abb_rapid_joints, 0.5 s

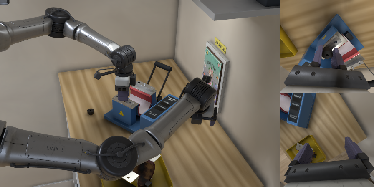R joints 70 11 -52 55 -111 79 -33, 715 -56 235, 20 44 -88, 91 -41 0, 94. L joints 78 47 -91 97 -100 81 -149, 537 254 149, 0 0 -100, 36 93 1, 28. Torso joints 523. Camera 275 -979 1003, 21 80 -56, 97 -25 2
T_ROB_R: MoveAbsJ [69.9,11.1,-52.3,54.5,-110.7,79.1,-33.0], vmax, fine, tool0;
T_ROB_R: g_MoveTo 93.9;
T_ROB_L: MoveAbsJ [77.5,46.7,-91.4,97.4,-100.2,80.8,-149.1], vmax, fine, tool0;
T_ROB_L: g_MoveTo 28.0;
Set_torso [522.8];

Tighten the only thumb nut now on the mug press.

T_ROB_L: MoveAbsJ [77.5,46.7,-91.4,97.4,-100.2,80.9,-148.1], vmax, fine, tool0;
T_ROB_L: g_MoveTo 43.0;
